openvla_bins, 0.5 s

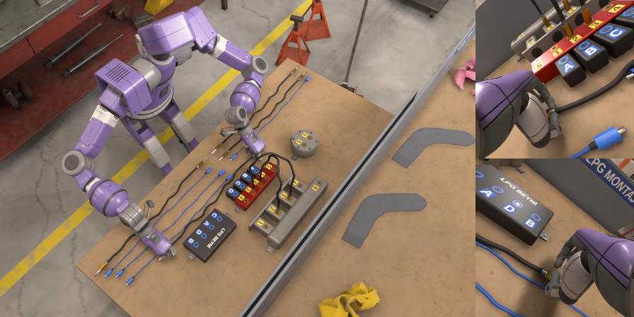R -269 346 1715, 2 55 84, 79 51 -35, 1, tips 18 35 104, 19 59 105, 6 43 73, -10 40 65. L 68 -4 1959, 2 54 84, -77 -52 36, 0, tips 17 -36 106, 19 -55 108, 6 -45 62, -10 -44 55. Base. Camera 1639, -3 -55 -84

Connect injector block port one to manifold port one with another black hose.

133 138 136 129 128 128 26 127 123 130 127 132 130 128 128 129 128 128 128 128 128 128 128 128 128 0 128 128 128 128 128 128 128 128 128 128 128 128 128 128 128
